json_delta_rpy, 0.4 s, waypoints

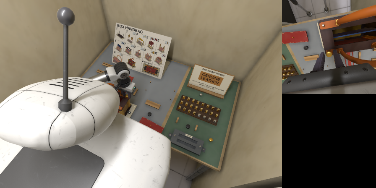R 535 147 149, -1 -1 -100, -5 100 -1, 28. Base. Camera 96 -206 1007, 47 27 -84, 44 -89 -4

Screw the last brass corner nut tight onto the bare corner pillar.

{"arm": {"position": {"x": -0.1, "y": 0.1, "z": 31.0}, "rotation": {"roll": 0.0, "pitch": 0.0, "yaw": -0.1}}, "base": {"forward": 0.0, "left": 0.2, "turn_left": 0.0}}
